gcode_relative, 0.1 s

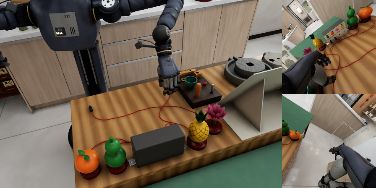R 557 -88 299, 0 0 -100, 100 0 0, 96, tips 15 -12 123, 21 106 124, 4 106 125, -13 107 122, -28 104 102. L 415 452 88, 2 -8 -100, -96 -28 0, 43, tips 15 -18 124, 21 -76 125, 4 -76 125, -13 -76 122, -28 -78 109. Base. Camera 1112 387 629, -78 -4 -63, 1 100 -7

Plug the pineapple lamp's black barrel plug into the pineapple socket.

T2 G91 G1 X-10.8 Y2.2 Z-0.9 A-0.1 B-0.1 C-6.1 S42.7
